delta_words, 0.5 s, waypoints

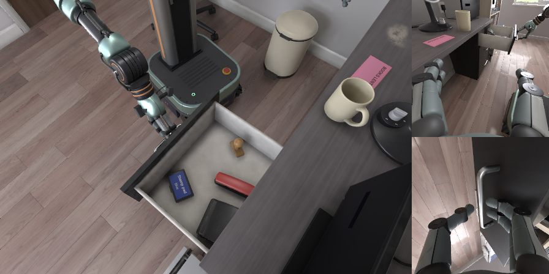R -130 655 307, 29 86 -43, 68 -50 -54, 21, tips 0 -20 145, 12 18 146, -12 19 146. L 394 516 759, -30 30 -91, -95 1 32, 126, tips 0 75 145, 12 -74 147, -12 -74 147. Camera 722, -1 91 42, 100 1 0

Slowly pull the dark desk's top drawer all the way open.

R left 7 up 14 away 9 tipaway 0 open 1t500499501i500501500m500500500 L right 0
